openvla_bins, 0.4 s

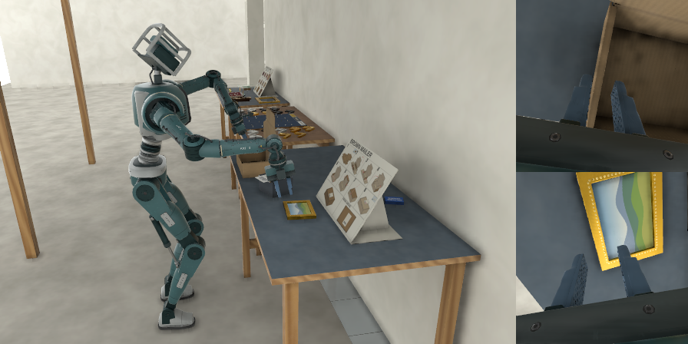R 107 82 1677, 22 91 36, 97 -23 -1, 36. L -56 -157 2295, 40 84 37, 15 33 -93, 24. Base. Camera 1567, -2 -94 -34

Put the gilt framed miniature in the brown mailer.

131 137 136 128 128 128 82 128 128 128 128 128 128 55 128 128 128
